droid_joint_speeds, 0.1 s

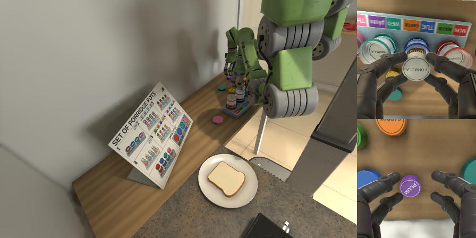R joints 8 -7 60 53 129 137 30, 513 -258 62, -2 1 -100, 0 100 1, 43, tips 18 -30 146, 18 30 146, -18 30 146, -18 -30 146. L joints -46 -32 83 64 114 155 70, 330 -58 129, 0 0 -100, 0 100 0, 25, tips 18 20 146, 18 -21 146, -18 -21 146, -18 20 146. Torso joints 765. Base. Camera -73 696 673, 61 -43 -67, -69 -71 -17

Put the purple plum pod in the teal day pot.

[0.05, 0.32, -0.27, -0.16, 0.14, -0.21, 0.09, 0.65, 0.000, 0.000, 0.000, 0.000, 0.000, 0.000, 0.000, 0.000, 0.000, 0.000, 0.000, 0.000, -0.01, -0.02, 0.01, 0.01, 0.00, 0.00, 0.00, 0.92, 0.000, 0.000, 0.000, 0.000, 0.000, 0.000, 0.000, 0.000, 0.000, 0.000, 0.000, 0.000, 0.000, 0.000, 0.000, 0.00]
